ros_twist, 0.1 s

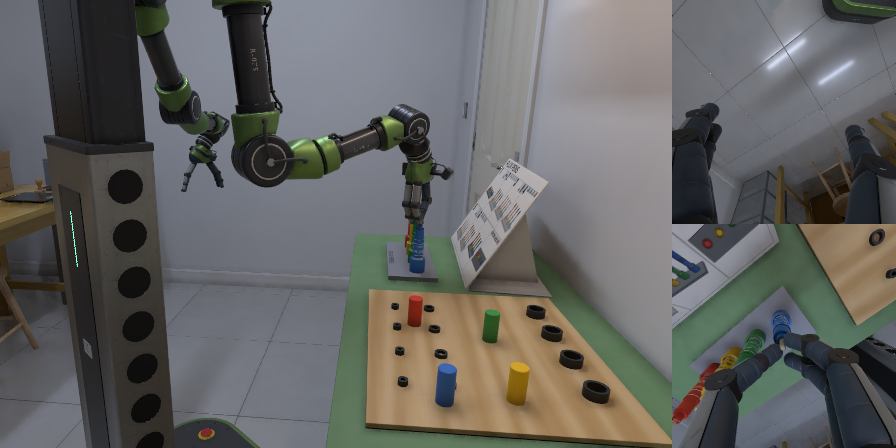R 489 -343 151, -3 -5 -100, -99 -13 4, 0, tips 0 -10 145, 12 8 147, -12 7 146. L 442 593 98, 0 0 -100, -100 0 0, 126, tips 0 75 145, 12 -74 147, -12 -74 147. Base. Camera -451 -983 433, 69 68 -26, 70 -71 2

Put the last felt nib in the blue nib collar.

right_twist: {linear: {x: -0.007, y: -0.003, z: 0.044}, angular: {x: 0.00, y: 0.00, z: 0.00}}
right_gripper: {position: 0.008}
right_thumb: {thumb_x: 0.000, thumb_y: -0.020, thumb_z: 0.000}
right_index: {index_x: 0.000, index_y: 0.020, index_z: 0.001}
right_middle: {middle_x: 0.000, middle_y: 0.014, middle_z: 0.000}
left_twist: {linear: {x: 0.000, y: 0.000, z: 0.000}, angular: {x: 0.00, y: 0.00, z: 0.00}}
left_gripper: {position: 0.126}
left_thumb: {thumb_x: 0.000, thumb_y: 0.000, thumb_z: 0.000}
left_index: {index_x: 0.000, index_y: 0.000, index_z: 0.000}
left_middle: {middle_x: 0.000, middle_y: 0.000, middle_z: 0.000}
cmd_vel: {linear: {x: 0.000, y: 0.000}, angular: {z: 0.00}}
